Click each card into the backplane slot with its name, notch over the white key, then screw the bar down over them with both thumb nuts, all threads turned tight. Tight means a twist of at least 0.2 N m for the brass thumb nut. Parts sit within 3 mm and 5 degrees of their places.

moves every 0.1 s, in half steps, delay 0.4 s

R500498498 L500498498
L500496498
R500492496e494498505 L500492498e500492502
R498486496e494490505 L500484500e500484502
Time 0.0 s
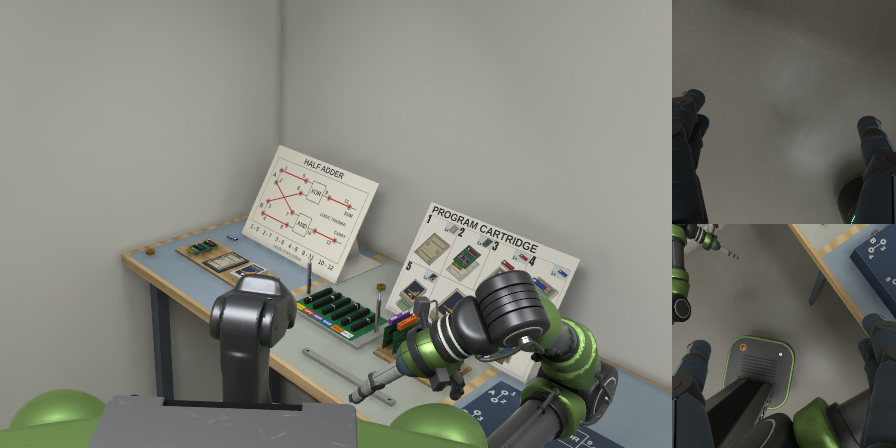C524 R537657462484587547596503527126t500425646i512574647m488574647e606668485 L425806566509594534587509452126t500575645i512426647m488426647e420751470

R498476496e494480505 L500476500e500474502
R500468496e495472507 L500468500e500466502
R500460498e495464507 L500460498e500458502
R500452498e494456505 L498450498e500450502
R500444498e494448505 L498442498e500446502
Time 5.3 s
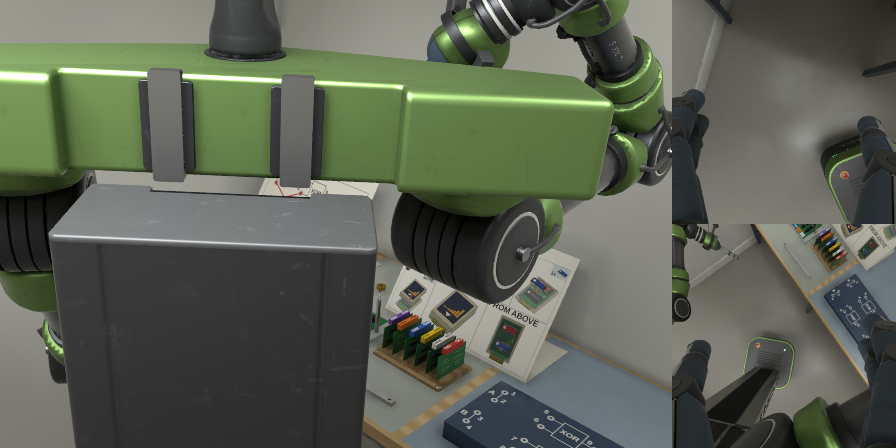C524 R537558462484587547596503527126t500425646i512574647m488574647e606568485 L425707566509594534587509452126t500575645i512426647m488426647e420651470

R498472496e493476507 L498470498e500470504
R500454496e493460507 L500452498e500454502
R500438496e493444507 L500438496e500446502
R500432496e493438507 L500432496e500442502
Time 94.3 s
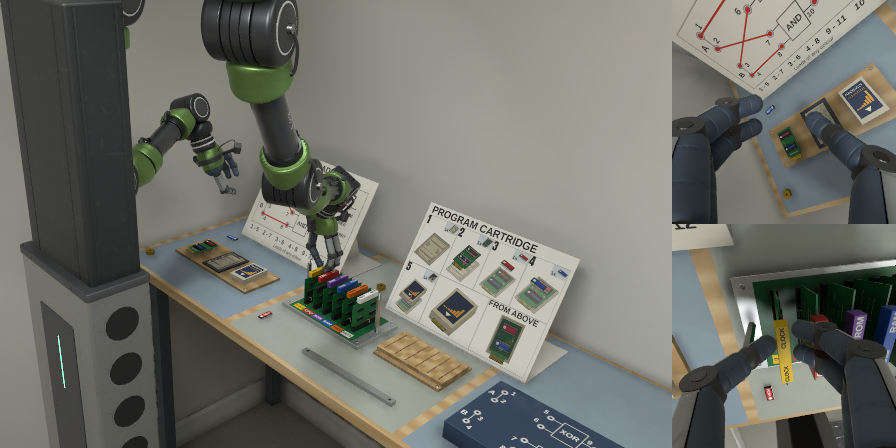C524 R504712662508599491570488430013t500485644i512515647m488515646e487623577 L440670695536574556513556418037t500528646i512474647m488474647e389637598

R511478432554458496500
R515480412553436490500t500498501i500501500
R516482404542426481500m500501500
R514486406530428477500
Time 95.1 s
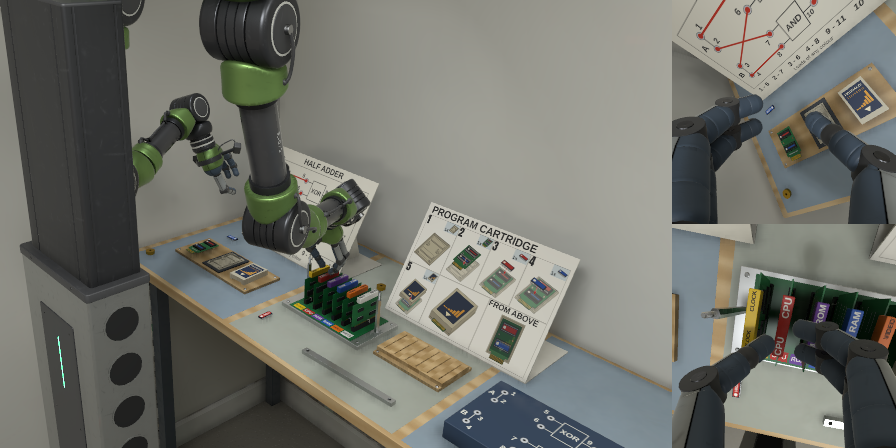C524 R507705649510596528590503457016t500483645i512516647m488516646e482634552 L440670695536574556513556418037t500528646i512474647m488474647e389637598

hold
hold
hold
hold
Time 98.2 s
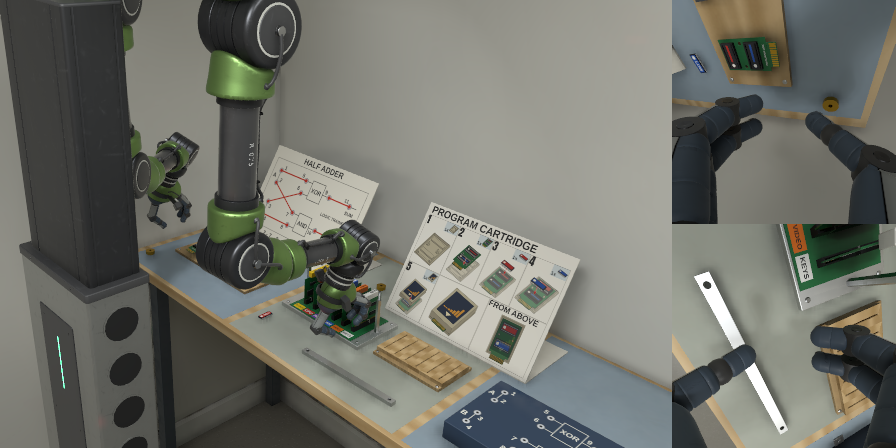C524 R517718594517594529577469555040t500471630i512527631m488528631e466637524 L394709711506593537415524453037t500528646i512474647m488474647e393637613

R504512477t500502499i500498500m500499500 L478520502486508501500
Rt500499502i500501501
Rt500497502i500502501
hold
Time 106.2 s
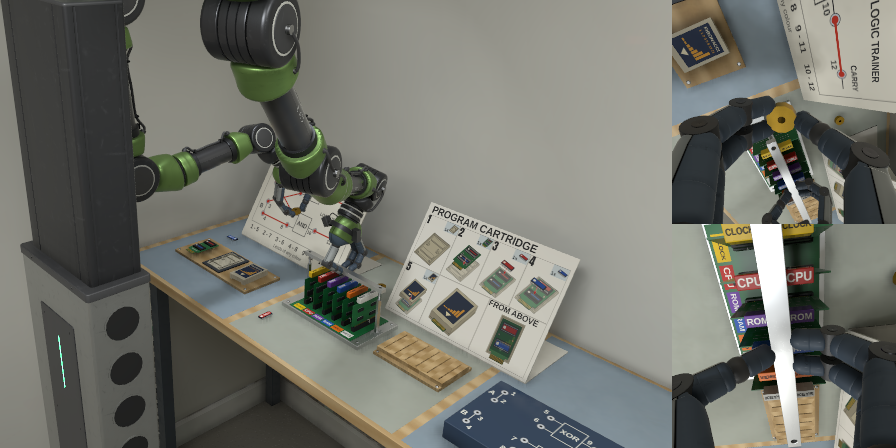C524 R516708645502600502571497570011t500485628i512513630m488513630e495618583 L484684687516598514591480536015t500516644i512484646m488485646e397637612

R500518498
R500512498
hold
R498502498
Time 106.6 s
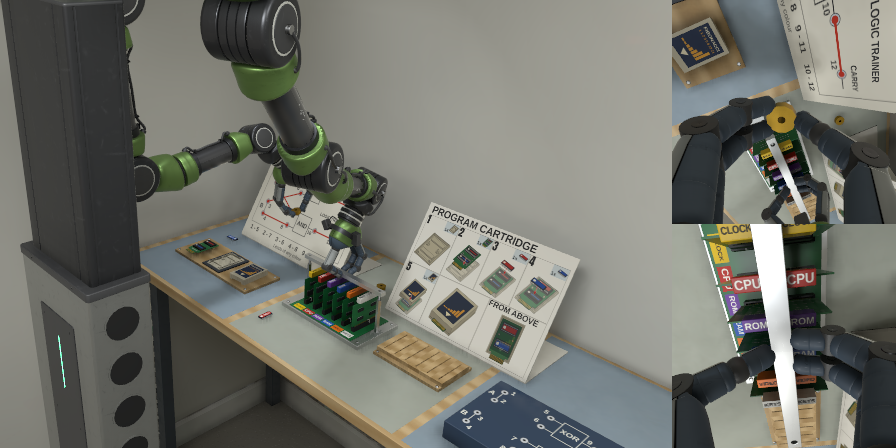C524 R516710645501600502571497570011t500485628i512513630m488513630e496616585 L484684687516598514591480536015t500516644i512484646m488485646e397637612

hold
Ri500495498
hold
hold
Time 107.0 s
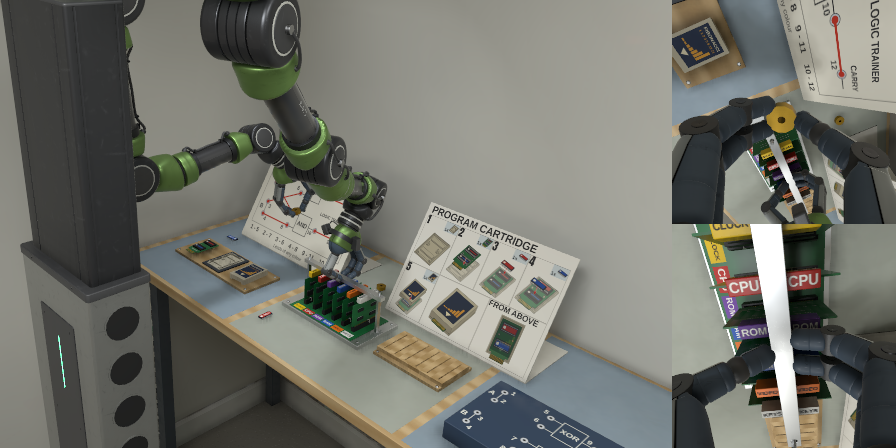C524 R516713645501600502571497570011t500485628i512513630m488513630e497614587 L484684687516598514591480536015t500516644i512484646m488485646e397637612

Rt500503498i500497499m500497499 L495500492502500496500
Rt500499500i500499500m500499500 L489502487505500491500
Rt500498500i500501500m500501500 L479504476512500485500
R498496496t500498500i500503500m500503500 L472504467518500480500
R498482496t500497500i500504500m500504500 L461506452522500476500
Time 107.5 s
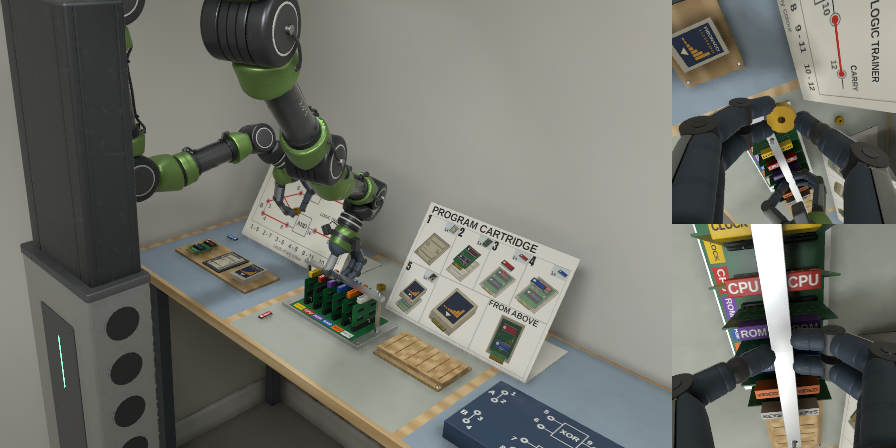C524 R516713645501600502571497570011t500485628i512513630m488513630e497614587 L484684687516598514591479536015t500516644i512484646m488485646e397637612

R500466496502500498500t500494500i500508500m500507500 L454508444521500474500
R499458488512502495500t500495501m500506500 L454508444516500478500
R496458478521502492500m500505500 L459506452
R495462470529502489500 L465506457505500491500i500510496m500507498
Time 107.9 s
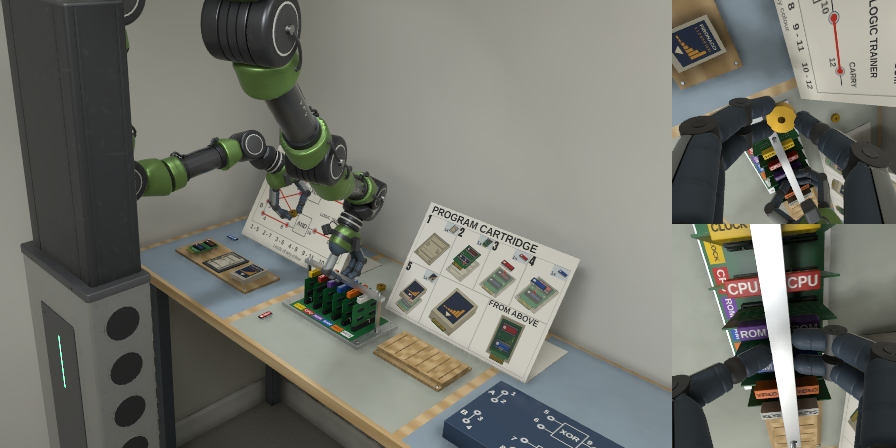C524 R516713645501600502571497570016t500482628i512515631m488515630e497614587 L481684683524595521589470534015t500516644i512484646m488485646e391637606

R494462464535504486500 L468504459
R492458445543508485500 L468506459502500496500
R488452423551514485500 L465506457502500496500
R484444403553518484500 L465506457504500496500
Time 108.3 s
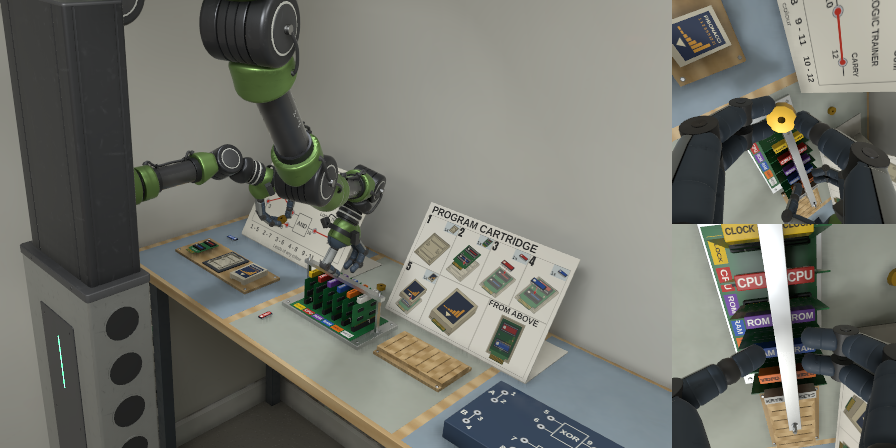C524 R516707644504599509572491569028t500477629i512522631m488522630e493621578 L475686675534590528585458531015t500516644i512484646m488485646e379635595

R482434387541522490500 L465506457503500494500
R482428381528522495500 L468506459
R485438399516518498500 L473504469502500496500
R488456425510514499500 L482504478502500496500
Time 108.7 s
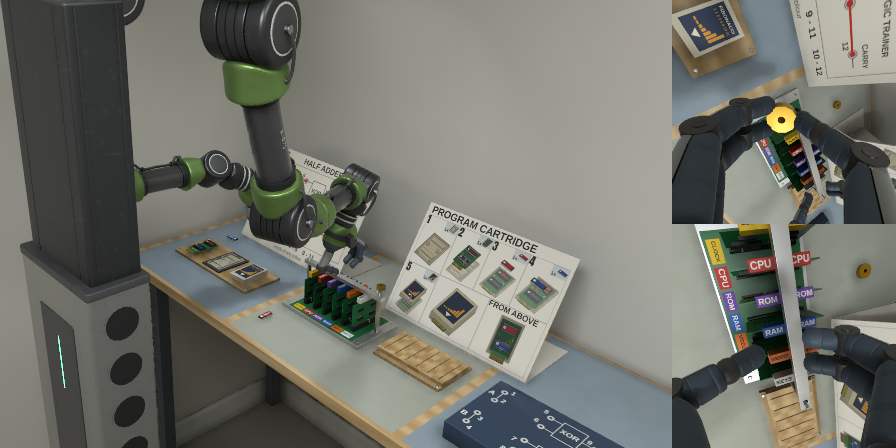C524 R515701636513594531573470561029t500477629i512522631m488522630e484633556 L470687669537588529584455531015t500516644i512484646m488484646e373633589

R494474458
R496488480
L498500498
hold
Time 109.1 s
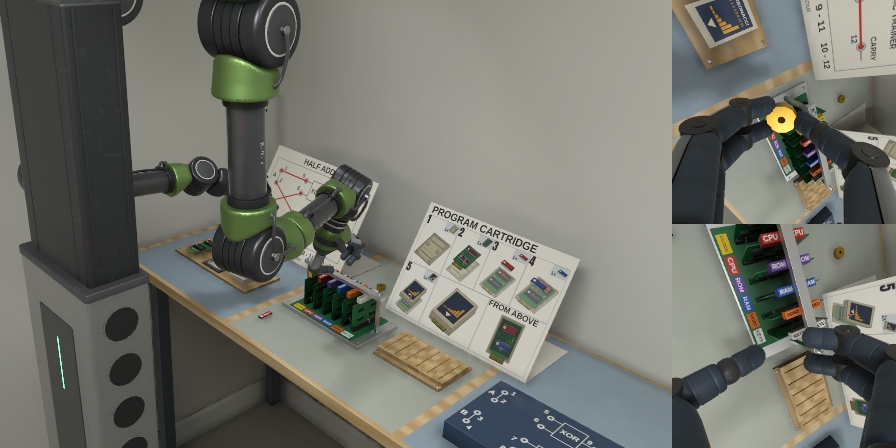C524 R513690619520587544578458547029t500477629i512522631m488522630e472637531 L465687663539587531583452530015t500516644i512484646m488484646e367631584

hold
hold
hold
L498500498
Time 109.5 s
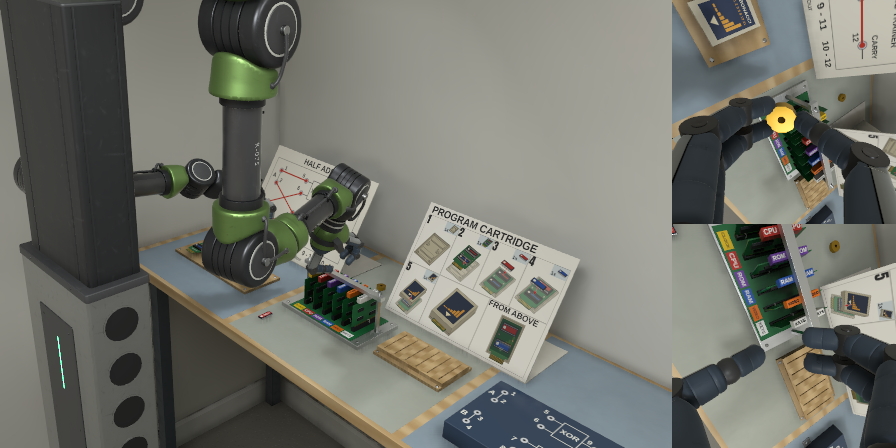C524 R512688615521587545579457544029t500477629i512522631m488522630e468637525 L464688662540586531582451530015t500516644i512484646m488484646e366630582

L498500496
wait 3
B502501500
B509504500
B520508500
B533513500
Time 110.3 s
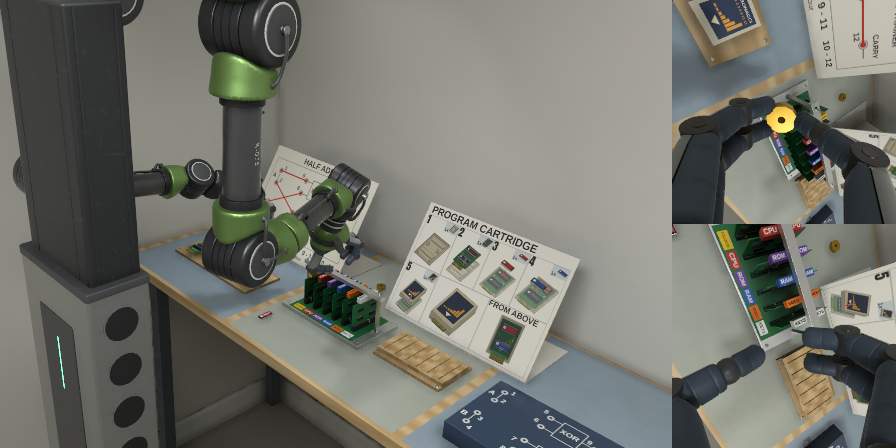C524 R512688615522587545579458544029t500477629i512522631m488522630e468637525 L464688662540586531582451530015t500516644i512484646m488484646e365630582

B543517500
B550520500
B554522500
B553521500
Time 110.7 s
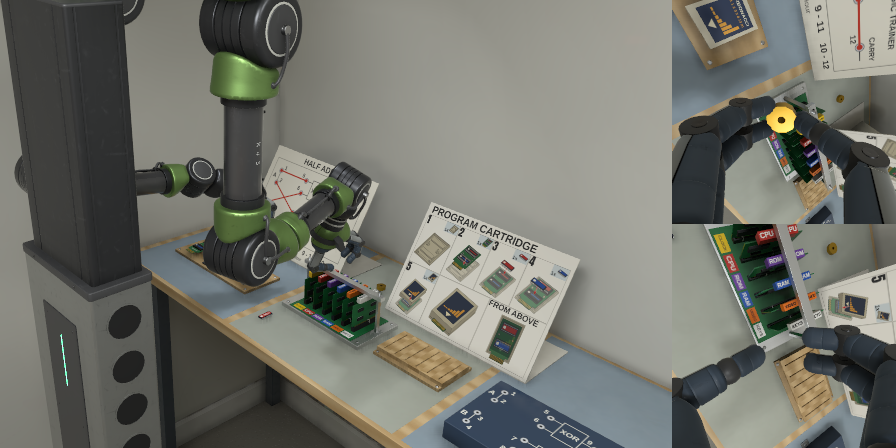C524 R513687618522586546579457544029t500477629i512522631m488522630e470637529 L465687665540586531582451530015t500516644i512484646m488484646e367630586

B548519500
B539516500
L495494490 B529512500
B516506500
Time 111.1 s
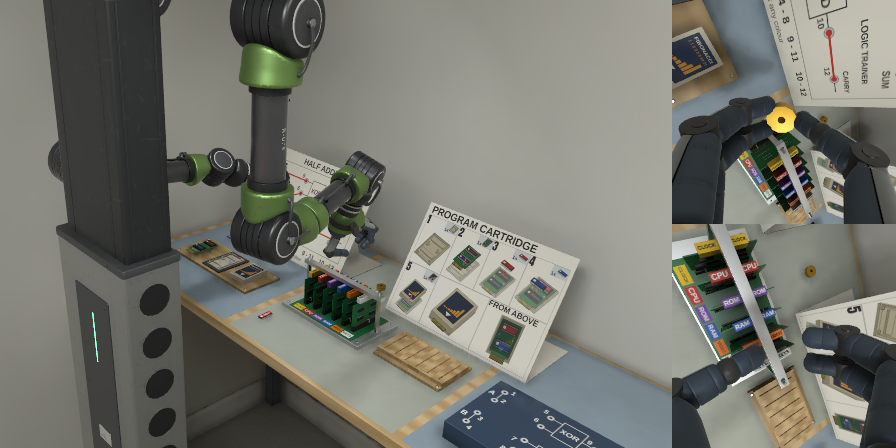C524 R523688640521587545579458544029t500477629i512522631m488522630e479637550 L474688687540586531582451530015t500516644i512484646m488484646e376630607

hold
hold
hold
hold
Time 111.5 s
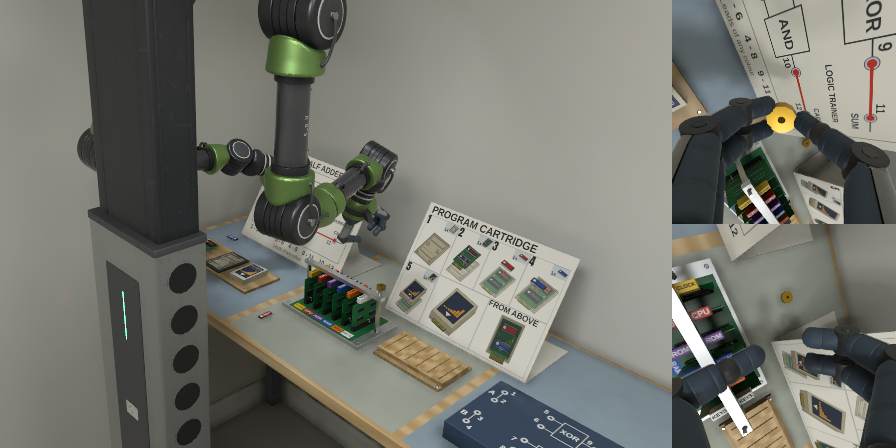C524 R530688659521587545579458544029t500477629i512522631m488522630e485637567 L481688706540587530582452530015t500516644i512484646m488484646e382629625

hold
hold
hold
hold
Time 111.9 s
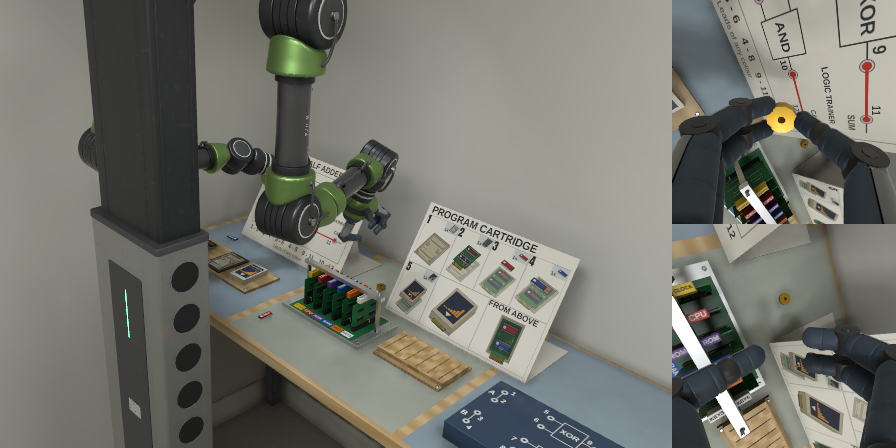C524 R530688658522586545579457544029t500477629i512522631m488522630e486637569 L481687705540586531582451530015t500516644i512484646m488484646e383630626

hold
hold
Rt500498502i500502501m500501502
Rt500488511i500511510m500511510
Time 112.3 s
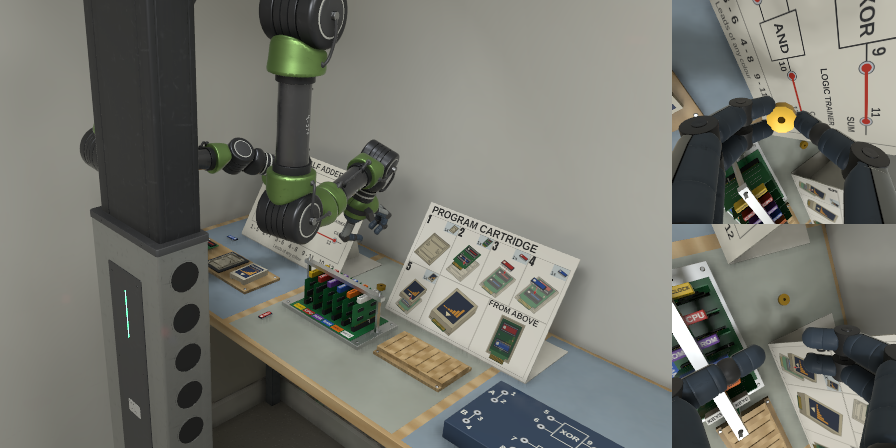C524 R530688659521587545579458544029t500477629i512522631m488522630e486637569 L482688706540586531582451530015t500516644i512484646m488484646e383630626

Rt500470518i500530517m500529517
Rt500459514i500543514m500543514
Rt500466506i500538505m500538505
hold
